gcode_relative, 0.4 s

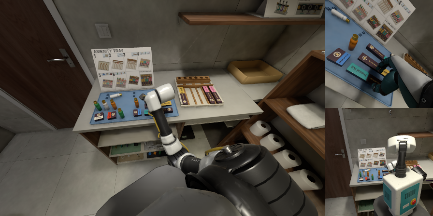R 477 -274 70, 0 0 -100, 93 -37 0, 42, tips 15 18 124, 24 75 126, 7 75 126, -10 40 66, -21 39 60. Base. Head -32 47. Camera 82 -45 579, 55 -36 -76, -52 -85 2

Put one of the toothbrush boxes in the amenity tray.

G91 G1 X-0.1 Y0.7 Z-15.2 A0.0 B0.0 C0.0 S41.9
